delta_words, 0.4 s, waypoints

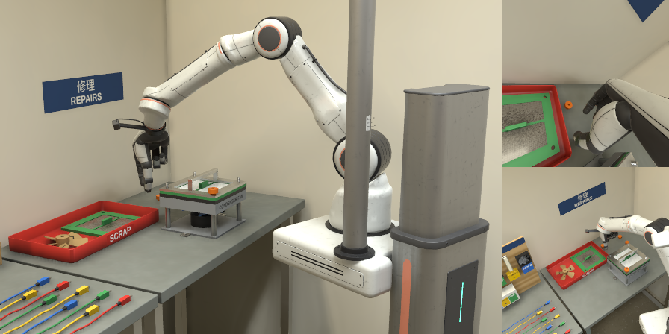R -322 497 1926, 1 100 -1, -32 1 95, 30, tips 21 31 176, 22 102 178, 9 62 105, -14 57 94, -31 56 85. Base. Camera 605, 0 23 97, 100 0 0

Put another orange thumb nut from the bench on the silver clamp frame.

R left 61 down 61 away 54 tipaway 1 ccw 22 tipleft 1 close 1t500500500i500500500m500500500l500500500 B500500500
